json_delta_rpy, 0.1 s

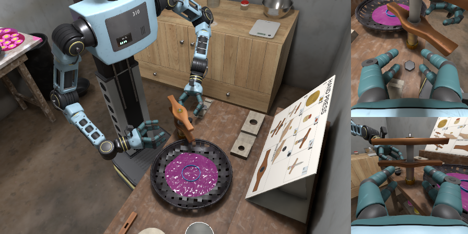R 381 -121 886, 33 94 0, 94 -33 0, 56, tips 19 -36 131, 19 36 131, -19 36 131, -19 -36 131. L 376 61 864, 43 -73 -54, -86 -51 1, 44, tips 19 30 131, 19 -30 131, -19 -29 131, -19 30 131. Base. Camera 1025 -522 1745, -55 42 -72, 67 74 -8

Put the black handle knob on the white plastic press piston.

{"left": {"position": {"x": 1.2, "y": -4.2, "z": -8.2}, "rotation": {"roll": -0.1, "pitch": -0.4, "yaw": 0.0}, "grip": 0.40}}
